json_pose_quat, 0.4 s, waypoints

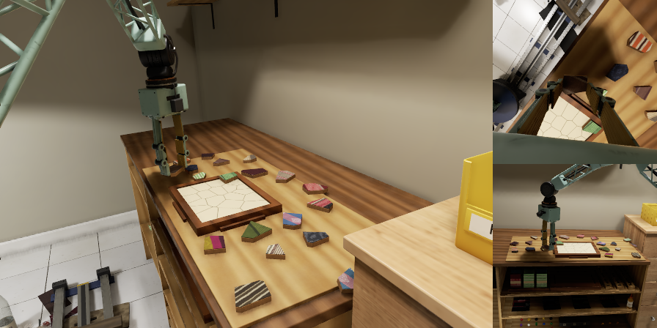R 429 855 887, 0 1 -100, 85 52 1, 63. Base. Camera 229 -177 1230, 38 86 -33, 90 -42 -7
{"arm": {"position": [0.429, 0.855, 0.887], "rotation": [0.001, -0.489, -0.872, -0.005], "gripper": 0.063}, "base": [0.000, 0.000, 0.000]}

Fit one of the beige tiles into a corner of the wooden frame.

{"arm": {"position": [0.440, 0.790, 0.887], "rotation": [0.000, -0.211, -0.977, 0.000], "gripper": 0.054}}
